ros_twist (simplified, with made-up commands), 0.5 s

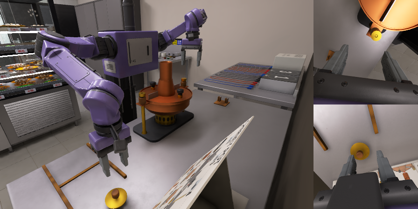R 545 -507 104, -1 1 -100, 13 99 1, 46. L 422 89 295, 0 -1 -100, -96 -27 0, 72. Base. Camera 873 -686 455, -61 67 -41, 75 66 -2

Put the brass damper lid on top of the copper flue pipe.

right_twist: {linear: {x: 0.017, y: -0.024, z: -0.016}, angular: {x: -0.02, y: 0.00, z: -0.10}}
right_gripper: {position: 0.046}
left_twist: {linear: {x: 0.025, y: 0.201, z: -0.096}, angular: {x: -0.01, y: 0.00, z: 0.72}}
left_gripper: {position: 0.072}
cmd_vel: {linear: {x: 0.000, y: 0.000}, angular: {z: 0.000}}
